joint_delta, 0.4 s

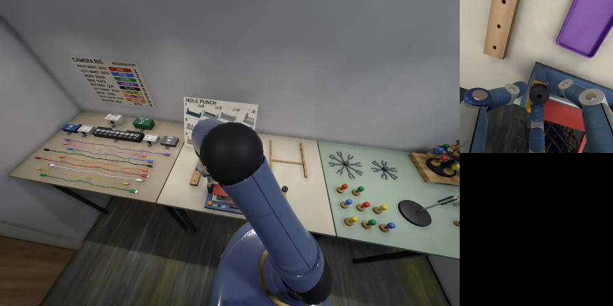R joints -65 34 -24 108 21 40 128, 372 327 123, 2 3 -100, -16 -99 -3, 28, tips 0 -22 146, 20 13 147, -16 11 146. Torso joints 572. Base. Camera 14 165 790, 61 11 -79, 18 -98 0

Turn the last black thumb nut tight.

R614489636489398503059499t500500500i499498499m500500500 B500500500
